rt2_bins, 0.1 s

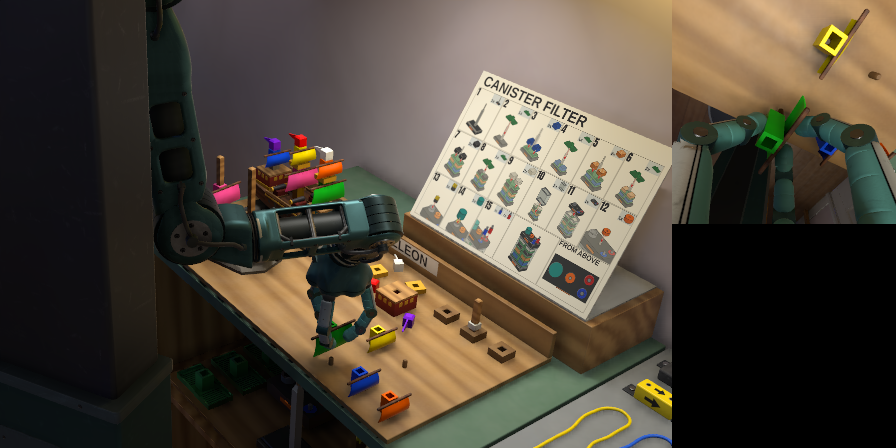R 310 -172 873, 1 0 -100, -49 -87 0, 28, tips 0 -27 153, 17 10 151, -17 10 151. Base. Camera -794 -590 1705, 82 32 -48, 39 -92 6

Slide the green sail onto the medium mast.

0 139 141 138 128 128 130 232 128 128 128 129 128 129 127 128 129 128 128 128
